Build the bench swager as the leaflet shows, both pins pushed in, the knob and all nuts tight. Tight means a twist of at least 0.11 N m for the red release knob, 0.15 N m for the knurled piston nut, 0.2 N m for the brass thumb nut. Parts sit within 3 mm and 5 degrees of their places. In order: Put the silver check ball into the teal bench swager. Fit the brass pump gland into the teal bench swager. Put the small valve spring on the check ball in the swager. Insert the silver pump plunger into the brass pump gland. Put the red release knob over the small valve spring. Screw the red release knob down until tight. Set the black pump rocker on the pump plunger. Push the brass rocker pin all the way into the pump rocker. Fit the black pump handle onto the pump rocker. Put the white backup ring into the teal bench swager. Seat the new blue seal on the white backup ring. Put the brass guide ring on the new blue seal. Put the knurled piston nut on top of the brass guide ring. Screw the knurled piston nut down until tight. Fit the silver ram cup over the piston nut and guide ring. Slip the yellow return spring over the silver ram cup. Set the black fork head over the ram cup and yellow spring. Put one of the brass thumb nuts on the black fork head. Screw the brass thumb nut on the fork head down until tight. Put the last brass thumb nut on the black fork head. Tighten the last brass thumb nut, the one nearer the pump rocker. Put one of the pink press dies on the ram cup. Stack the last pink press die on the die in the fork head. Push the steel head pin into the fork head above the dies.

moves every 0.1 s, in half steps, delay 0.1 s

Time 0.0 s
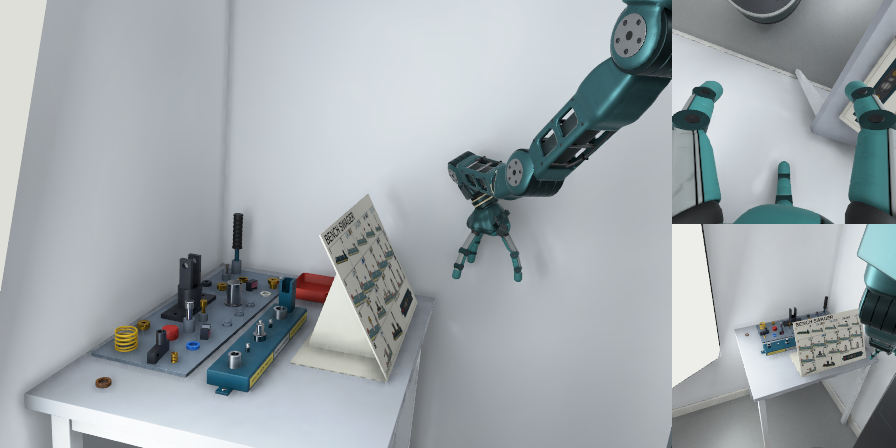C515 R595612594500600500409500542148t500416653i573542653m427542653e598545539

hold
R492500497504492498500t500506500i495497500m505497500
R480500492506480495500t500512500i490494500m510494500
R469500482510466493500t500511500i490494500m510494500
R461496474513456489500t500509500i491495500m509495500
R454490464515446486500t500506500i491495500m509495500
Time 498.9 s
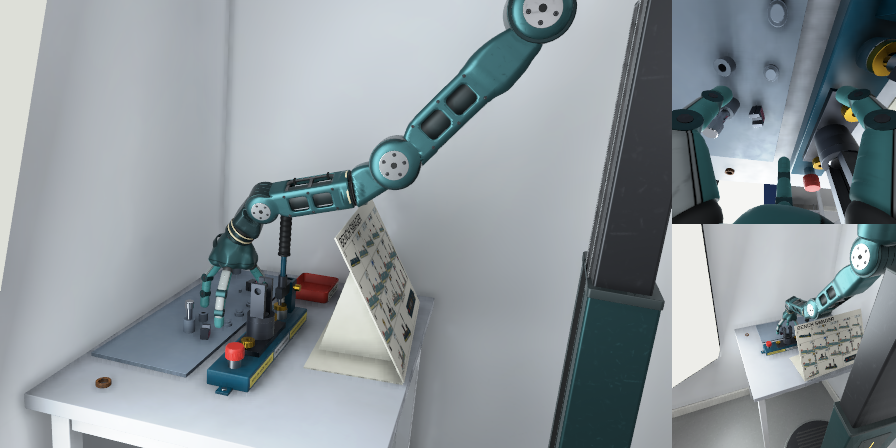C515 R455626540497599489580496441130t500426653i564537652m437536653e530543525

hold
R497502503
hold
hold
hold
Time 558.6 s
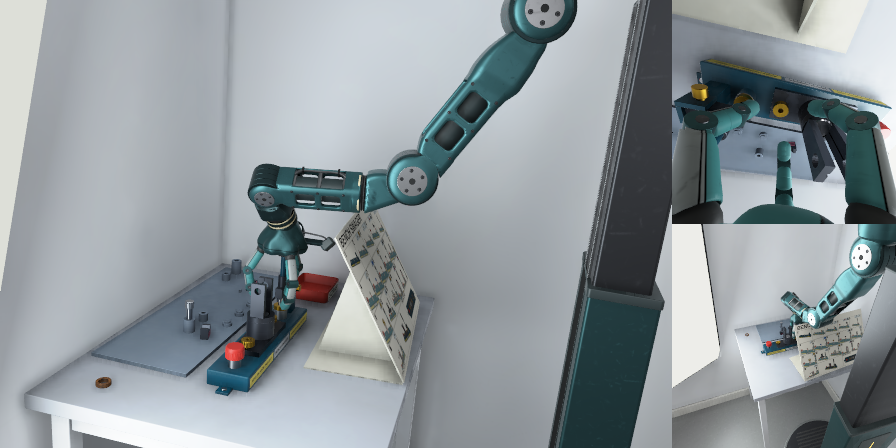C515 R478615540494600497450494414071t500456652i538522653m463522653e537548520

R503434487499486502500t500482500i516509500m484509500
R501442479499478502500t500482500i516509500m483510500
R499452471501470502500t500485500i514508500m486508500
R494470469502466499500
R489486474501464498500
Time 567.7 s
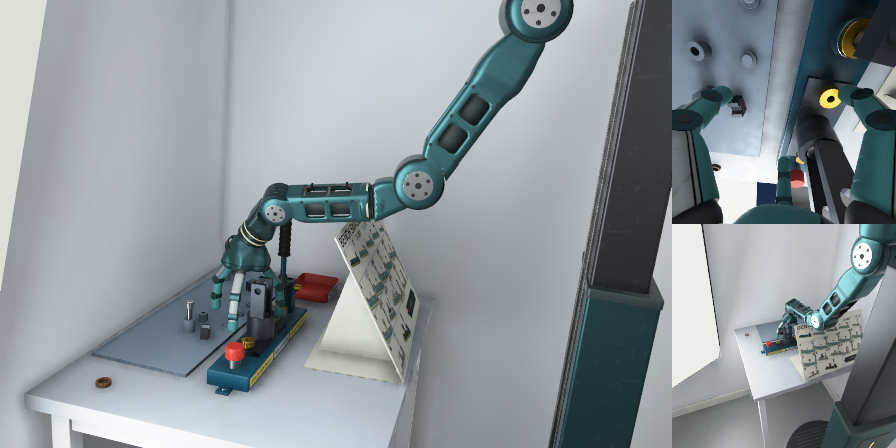C515 R464626534498600491581496442131t500426652i564537652m437536653e541550521

R461502546i499500500
R433504520i501501500
R459502484
R512500460
R552500453
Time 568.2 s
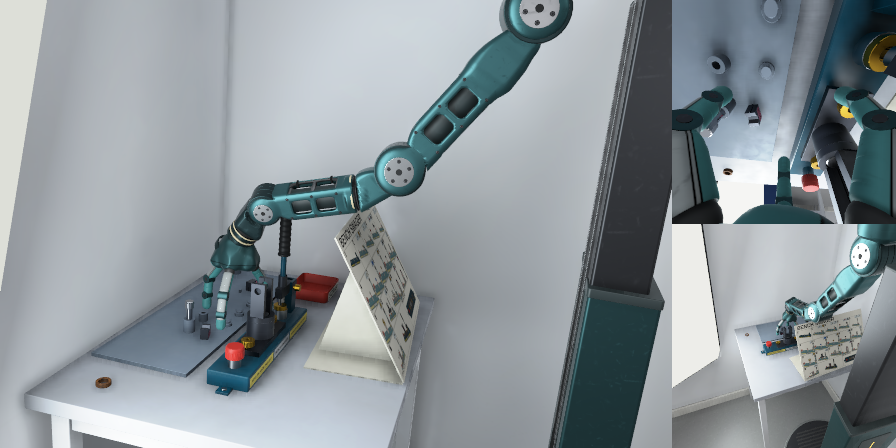C515 R456627538498599490580496440129t500427653i562536653m437536653e533545523

R563500458i502501499
R557504489i507504498
R538506517i513507497
R497506513i518511496
R448496500
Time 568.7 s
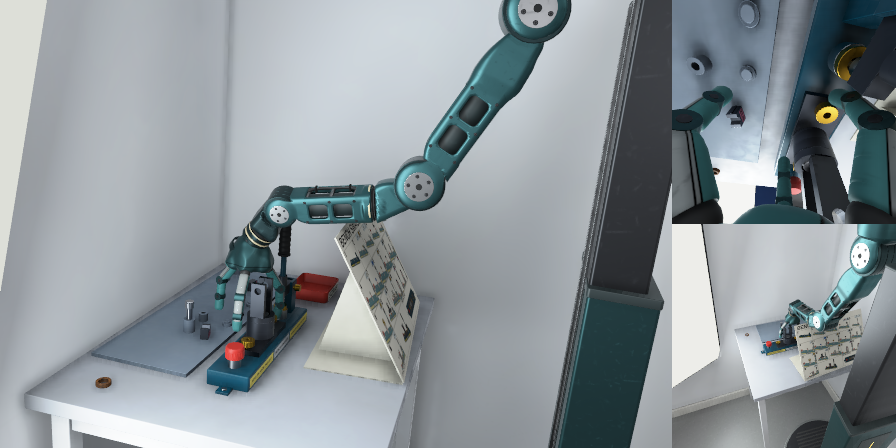C515 R463627540497599490582497443128t500427653i561535653m437536653e542551523

R462500481i501501500
R504504470i496498501
R542502462i493496502
R555498458i491495503
R534500495i492495503
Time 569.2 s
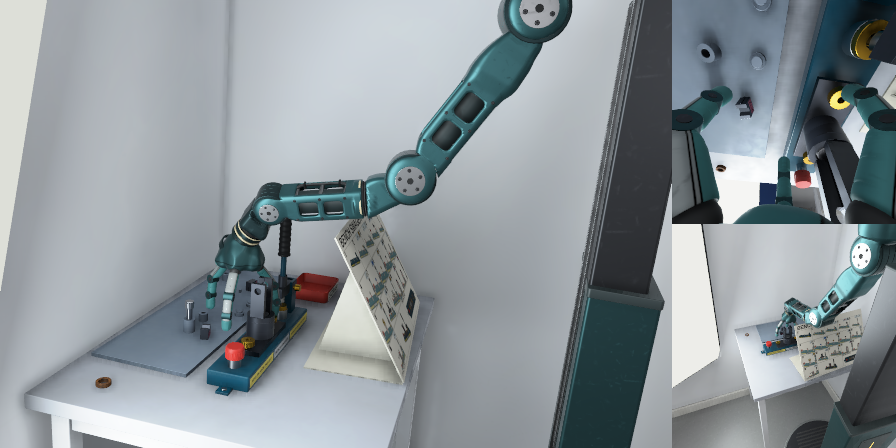C515 R460625535498600491581496441132t500426652i567539651m437536653e538548521

R499500542i494497502
R481498551i499499501
hold
R498504509i502501500
Ri502501499
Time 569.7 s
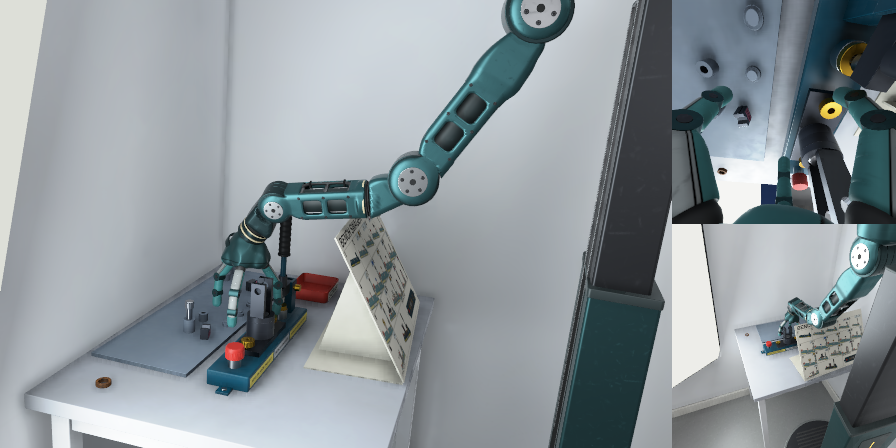C515 R460626540498599490580496440128t500427653i562536653m437536653e539549523

hold
R503494495
R500486500
R497476503
R499482502
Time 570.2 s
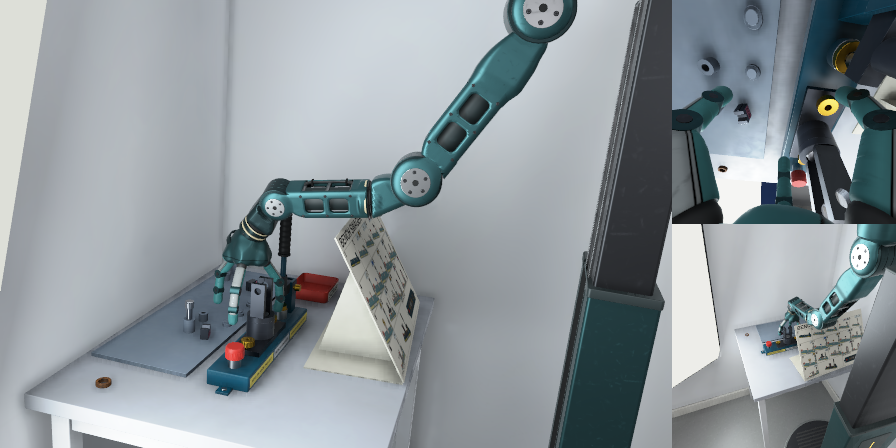C515 R461623540497599490580496440130t500427653i563537652m437536653e540549523

R502492499
hold
hold
hold
hold
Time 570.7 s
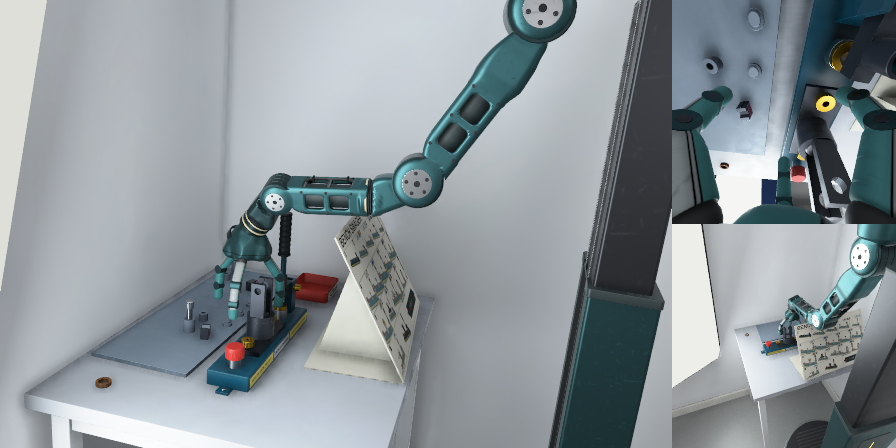C515 R461622540497599490580496440130t500427653i563537652m437536653e540550523

R497500503
R495502505
hold
hold
hold
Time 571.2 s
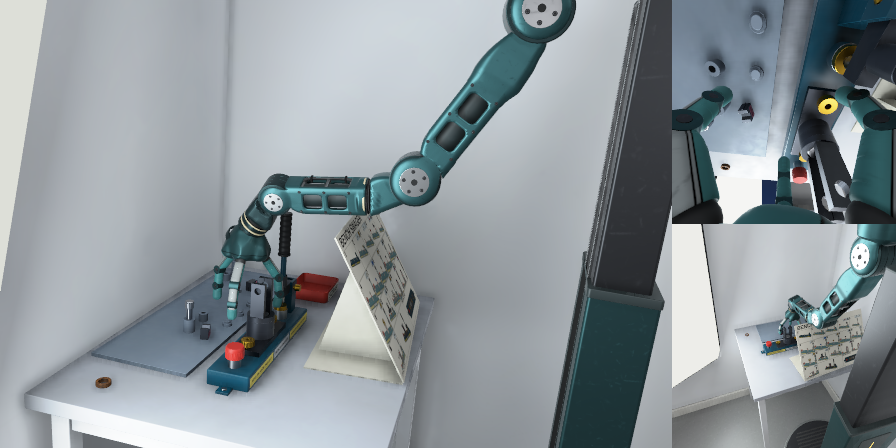C515 R460622540497599490580496440130t500427653i563537652m437536653e539549523

R501482498501506498500t500506500i495497500m504498499
R503460495505514495500t500512500i490494500m508495500
R504440491508524490500t500512500i490494500m509495500
R507434488511532487500t500508500i490494500m510494500
R508432485513540486500t500504500i489494500m510494500
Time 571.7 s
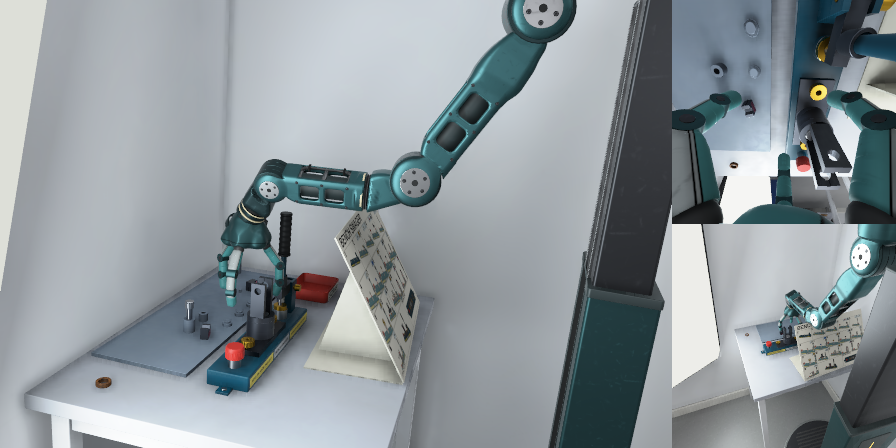C515 R461613539501600494572495431109t500438653i554531652m445532653e539549522

R512440484511544489500t500503500i489494500m510494500
R519454487509548494500t500505500i490494500m510494500
R525468487506548498500t500507500i490494500m510494500
R527480486503548503500t500509500i490494500m510494500
R527486486502548506500t500509500i490494500m511494500
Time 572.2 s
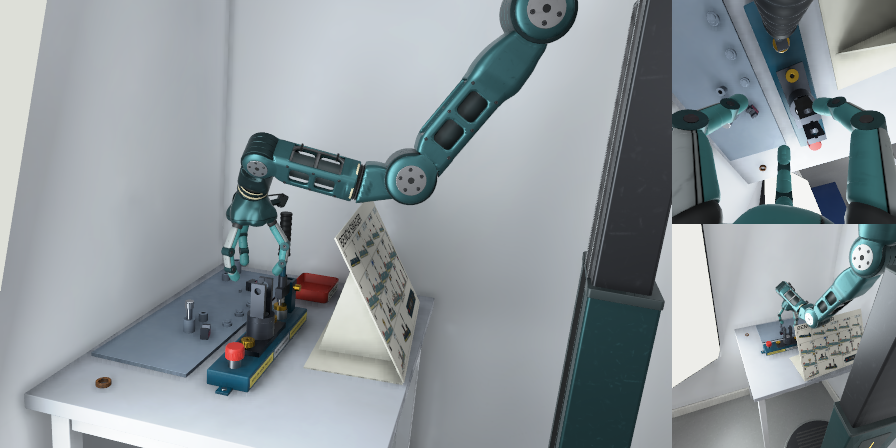C515 R466601536505600500538498408080t500446653i539522652m460523653e536547517

R527492486502548506500t500511500i490494500m511494500
R528496488502548506500t500512500i496497500m505497500
R528498488500548506500t500512500i496497500m505497500
R527498491500546506500t500505500i499499500m502499500
R525500500499546504500t500507498i488493496m512493496
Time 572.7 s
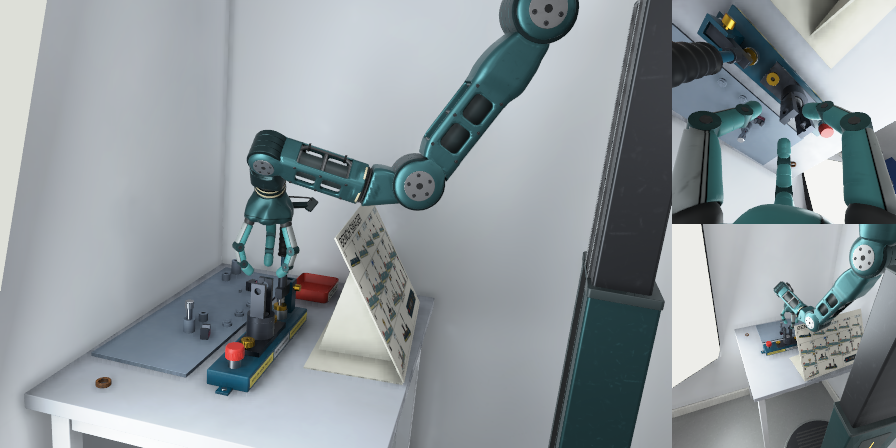C515 R473599533499600500495500400053t500463653i529517652m471517653e539549515

R523504510497548505500t500503500i499499500m501499500
R519518526497548505500t500504499i497498499m504498499
R511536534497544505500t500512497i489494496m511493496
R502560531496534501500t500500501i502501501m498501501
R495576518496522499500t500499502i505503502m495503502
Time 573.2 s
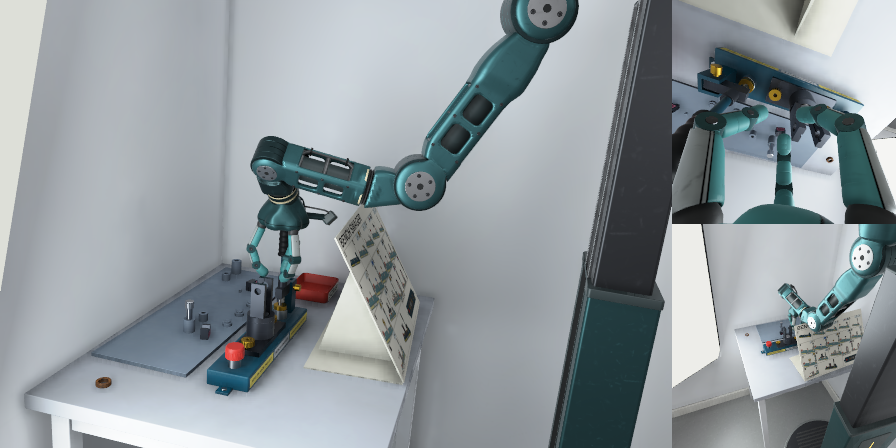C515 R478604537494600500456497410031t500473650i519511650m481511650e540550518

R494582508497514497500t500495502
R494574508498510499500t500499500
R499560511m498501500
R502544514
R503524510
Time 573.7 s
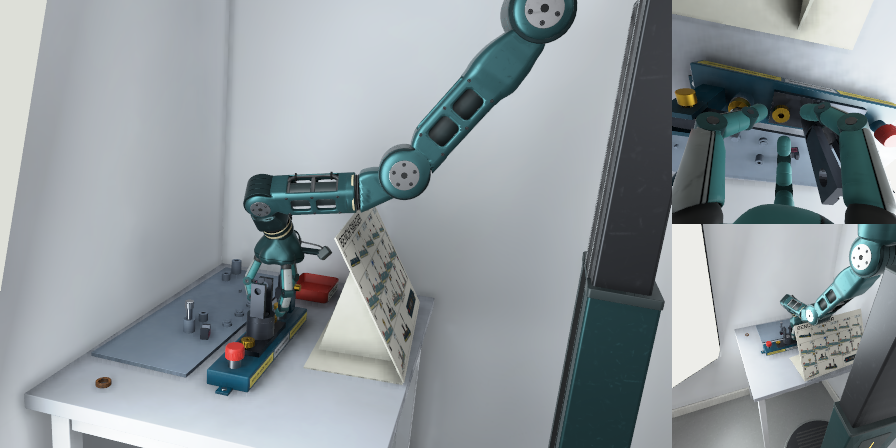C515 R477623540495600498447495415045t500469652i527515652m473515653e533546520

hold
hold
hold
hold
hold
R502500499
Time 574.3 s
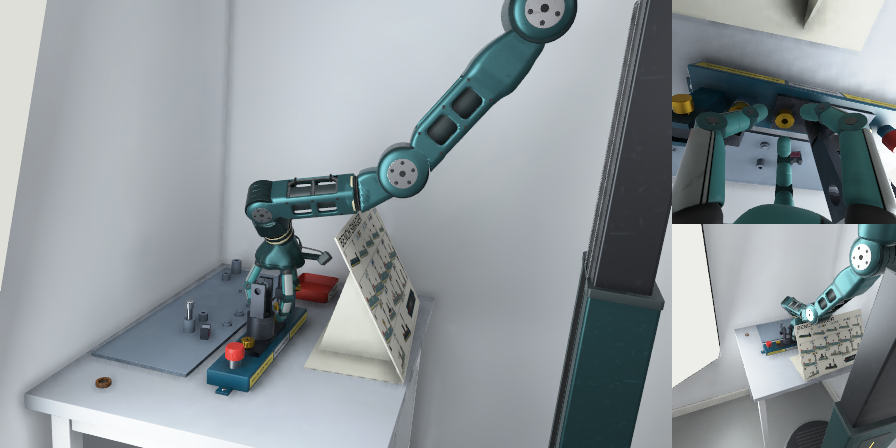C515 R477625541495600498447495415046t500469652i527515652m473516653e533545521

hold
hold
hold
R500506500
R500514500
R500520500
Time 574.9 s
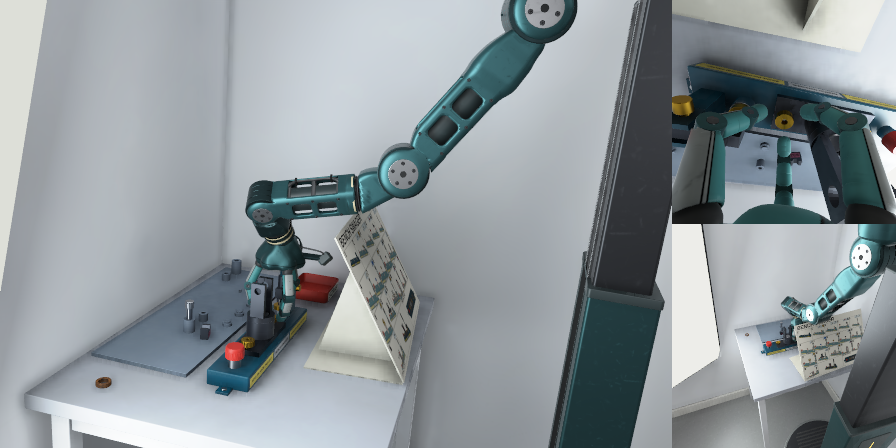C515 R477625541495600498447495415046t500469652i527515652m473516653e533545521

R500518500
R500510500
hold
R500500500
hold
Rt500502500i498499500m503499500
Rt500505500i496497500m505497500
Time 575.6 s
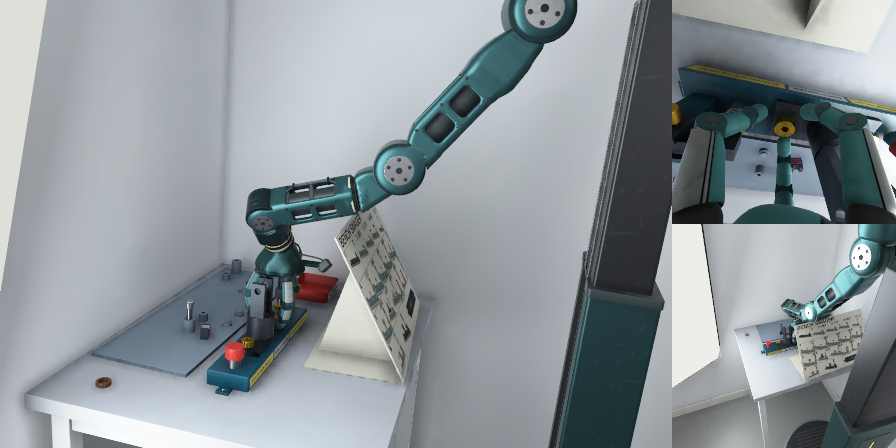C515 R477629541495600498447495415046t500469652i527515652m473516653e531544521

hold
Rt500505500i496497500m505497500
Rt500505500i496497500m502499500
Ri496497500m500500499
Rt500504500i496497500m500500499
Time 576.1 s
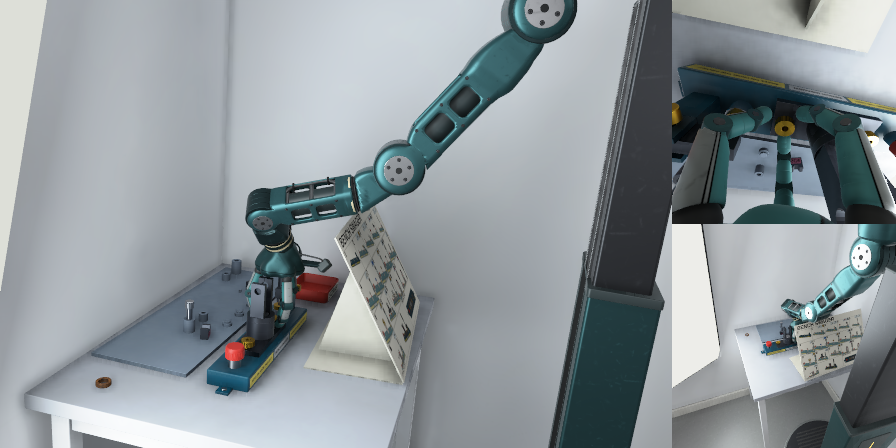C515 R477628541495600498447495415034t500476652i522512653m477513653e531544521

Rt500504500i495497500
Rt500504500i495497500
Rt500504500i495497500
Rt500504500i495497500
Rt500504500i495497500
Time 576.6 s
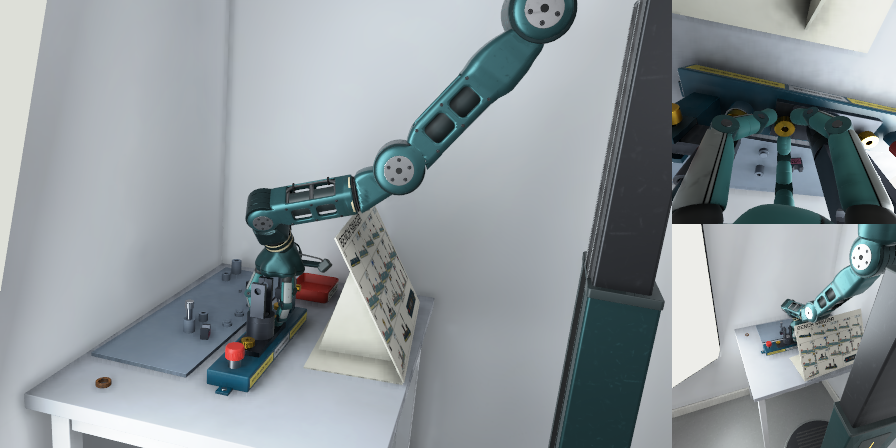C515 R477629541495600498447495415025t500482652i515509653m477514652e531544521

Rt500504500i499500499
R500500500t500505500i500500499
Rt500505497i491495495m508495497
Rt500514492i478487487m521488490
Rt500518488i473484481m527485485
Rt500518490i475486483
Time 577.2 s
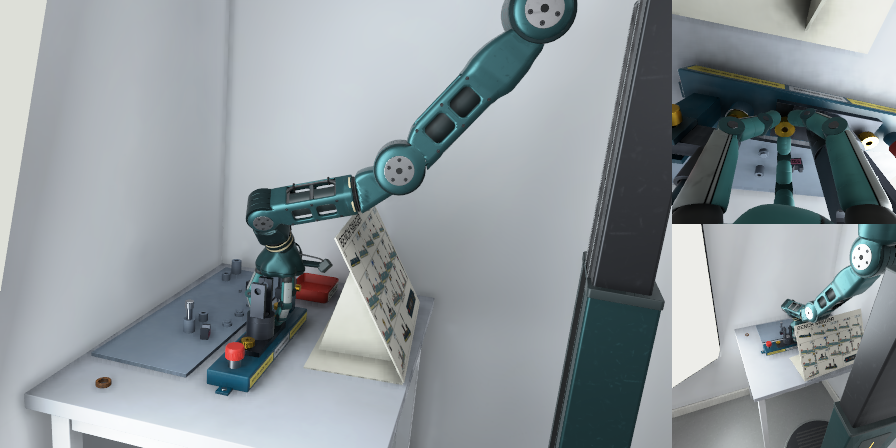C515 R477629541495600498447495415019t500487652i512507652m477513652e531544521

R498498501500502500500t500519488i473485480m529484482
R498498499500516500500t500522486i471484477m532482479
R498498499499530498500t500524484i469482474m535480476
R496498499498538499500i469483475
R496498501498538501500t500522486i471484476
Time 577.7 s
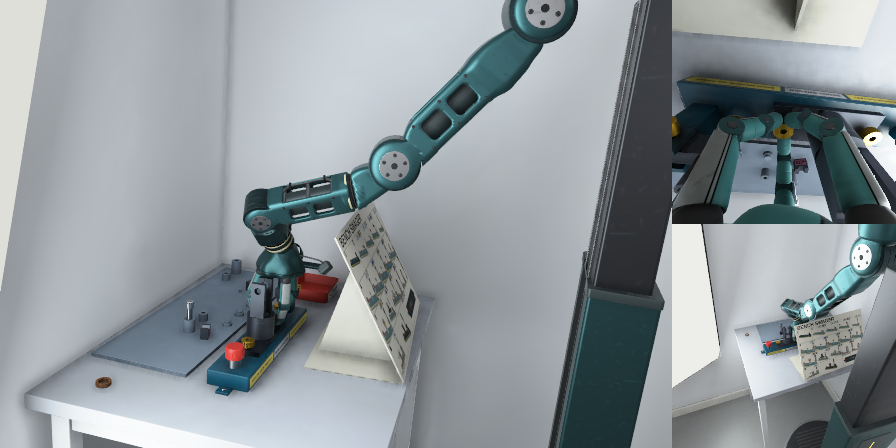C515 R478629540496600498437496423015t500489650i508505651m476514652e529542521

R494498502500526500500t500521487i471484476
Rt500519488i471485476
R492496500500504500500i470485476
Ri470485476
Rt499516490i472487479m534481479
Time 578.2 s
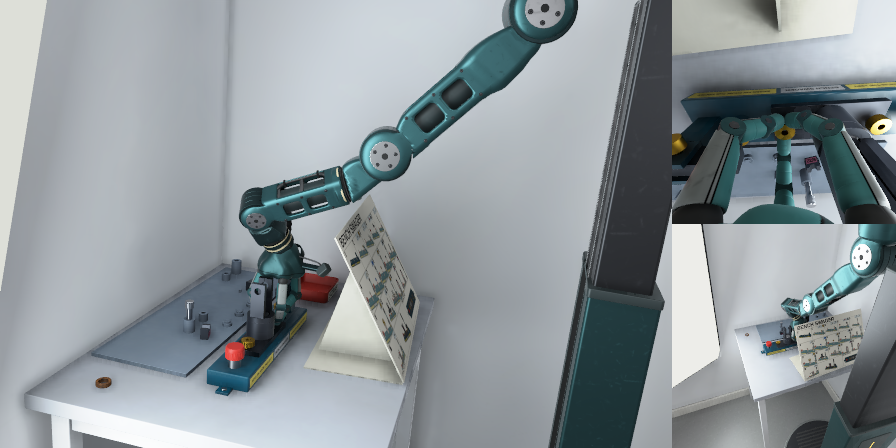C515 R478629541496600498426495433014t500491649i508505651m476514652e524539523

Rt499510494i479491486m527485485
Rt499504498i486496493m520489491
Rt499501500i489499496m516492494
R494498502501498502500t499499501i492501497m513493495
R494498502501484502500t499498501i494501498m510495496
R495500503502468501500i496501498m508496497
R495500503502458501500t500498501i496501499m507497498
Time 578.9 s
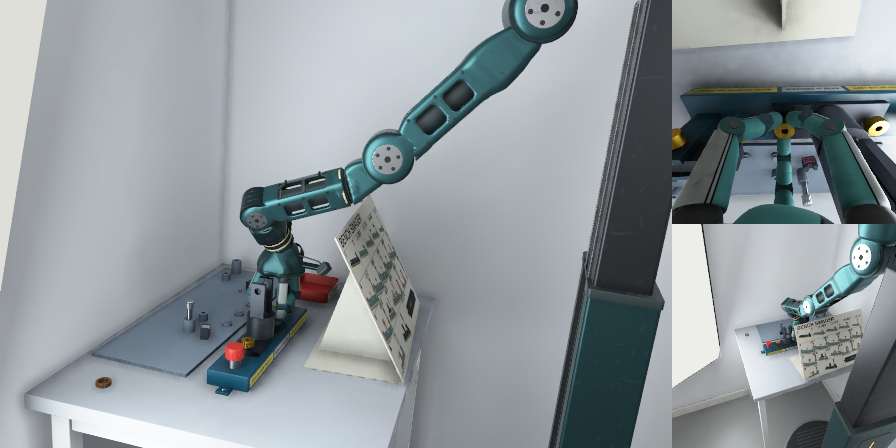C515 R478629541496600498431495428018t500488651i510506652m476514653e526540522

R495500503502458501500i496500498m505497498
R496500501501472502500t500499500i497500498
Ri497500499m504498499
Ri497499499m503499499
Ri497499499
